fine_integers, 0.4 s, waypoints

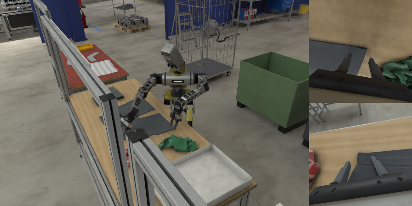R 725 -439 841, 48 -54 -70, -75 -66 0, 60. L 598 -33 833, 17 -30 -94, 88 48 0, 50. Base. Camera 2153 46 1977, -85 -12 -51, -10 99 -6
72471,-43905,84104,23992,-10846,10173,6029,59846,-3328,83314,14502,24289,-2503,5029,0,0,0

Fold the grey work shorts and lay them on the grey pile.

72519,-43778,84047,23991,-10830,10170,6029,59884,-3279,83142,14494,24282,-2499,5029,-5,11,1
